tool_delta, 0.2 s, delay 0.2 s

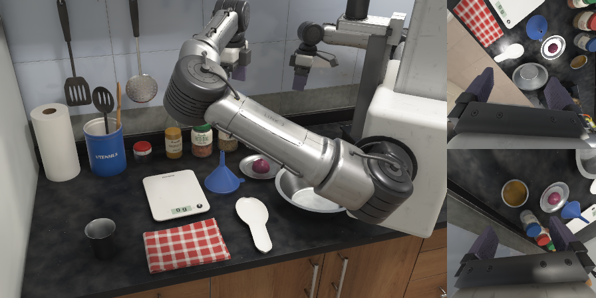R 271 608 1385, -12 98 -18, -26 -21 -94, 94. L 23 453 1038, 0 100 0, 43 0 90, 94. Base. Camera 849, 1 54 84, 100 -1 0

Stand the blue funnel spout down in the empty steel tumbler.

R445578579492498469500 L500500501 B500500500
